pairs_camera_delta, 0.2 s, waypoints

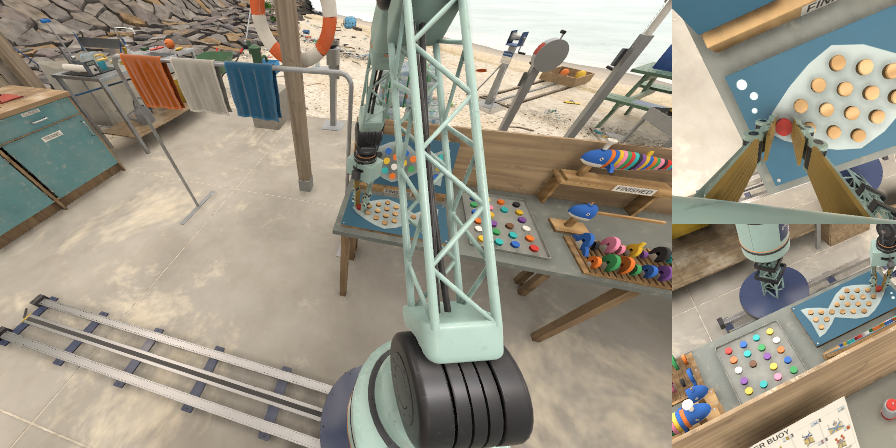R 114 -93 1081, 0 68 73, 73 50 -47, 29. Base. Camera 772, 0 -68 -73

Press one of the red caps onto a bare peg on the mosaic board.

position x=+0 y=+5 z=+5 grip=-29 | base forward=+0 left=+0 turn_left=+0.0
